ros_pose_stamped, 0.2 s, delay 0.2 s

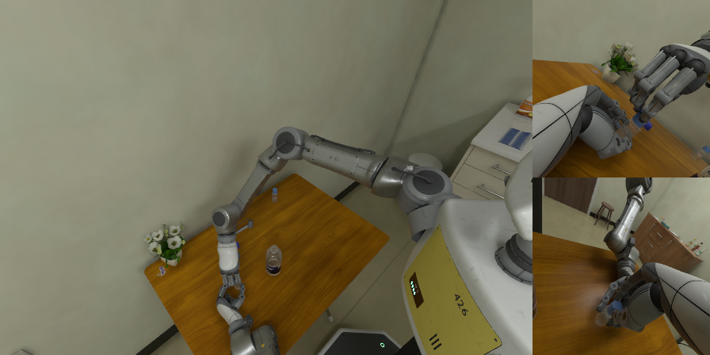R 593 -231 91, -3 1 -100, -12 99 1, 12, tips 16 37 134, 26 69 135, 6 63 135, -11 62 131. L 595 -224 31, -21 -95 -25, -98 22 0, 21, tips 15 -28 135, 26 -65 136, 8 -65 136, -12 -47 60. Camera 456 247 1017, 4 -74 -67, -100 -5 0
right_pose: {position: {x: 0.5928, y: -0.2308, z: 0.0908}, orientation: {x: 0.059, y: -0.998, z: -0.006, w: 0.016}}
right_gripper: {position: 0.0125}
right_thumb: {thumb_x: 0.0164, thumb_y: 0.0374, thumb_z: 0.1337}
right_index: {index_x: 0.0259, index_y: 0.0687, index_z: 0.1354}
right_middle: {middle_x: 0.0059, middle_y: 0.0634, middle_z: 0.1346}
right_ring: {ring_x: -0.0109, ring_y: 0.0621, ring_z: 0.1309}
left_pose: {position: {x: 0.5947, y: -0.2239, z: 0.0315}, orientation: {x: 0.492, y: -0.618, z: 0.384, w: 0.479}}
left_gripper: {position: 0.0207}
left_thumb: {thumb_x: 0.0149, thumb_y: -0.0284, thumb_z: 0.1347}
left_index: {index_x: 0.0263, index_y: -0.0651, index_z: 0.1359}
left_middle: {middle_x: 0.0085, middle_y: -0.0655, middle_z: 0.1358}
left_ring: {ring_x: -0.0115, ring_y: -0.0469, ring_z: 0.0602}

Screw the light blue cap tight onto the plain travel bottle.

right_pose: {position: {x: 0.5921, y: -0.2324, z: 0.0843}, orientation: {x: 0.059, y: -0.998, z: -0.006, w: 0.016}}
right_gripper: {position: 0.0005}
right_thumb: {thumb_x: 0.0159, thumb_y: 0.0593, thumb_z: 0.1252}
right_index: {index_x: 0.0230, index_y: 0.0522, index_z: 0.1294}
right_middle: {middle_x: 0.0059, middle_y: 0.0581, middle_z: 0.1324}
right_ring: {ring_x: -0.0110, ring_y: 0.0626, ring_z: 0.1309}
left_pose: {position: {x: 0.5946, y: -0.2241, z: 0.0312}, orientation: {x: 0.492, y: -0.618, z: 0.384, w: 0.479}}
left_gripper: {position: 0.0058}
left_thumb: {thumb_x: 0.0199, thumb_y: -0.0674, thumb_z: 0.1197}
left_index: {index_x: 0.0225, index_y: -0.0462, index_z: 0.1280}
left_middle: {middle_x: 0.0059, middle_y: -0.0466, middle_z: 0.1268}
left_ring: {ring_x: -0.0110, ring_y: -0.0462, ring_z: 0.0603}
